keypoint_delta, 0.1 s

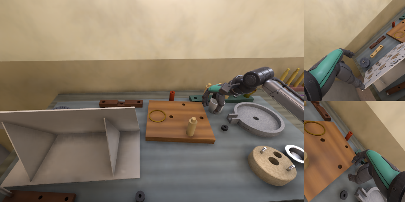R 260 387 450, 0 100 -1, -40 0 92, 38, tips 15 20 125, 24 73 125, 7 73 125, -10 41 63, -22 40 57. L -375 61 255, 0 100 0, -10 0 -99, 96, tips 15 12 123, 24 -105 124, 6 -106 125, -10 -40 66, -21 -39 60. Base. Head -4 29. Camera 475, 1 62 78, 100 -1 0

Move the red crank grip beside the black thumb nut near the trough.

R459491535502500498498499506t500500500i499500500m500500500r500500501l500500501 L500500500500499500500499500t500500500i499500500m500500500r500499501l501501500 B500500500 E500501
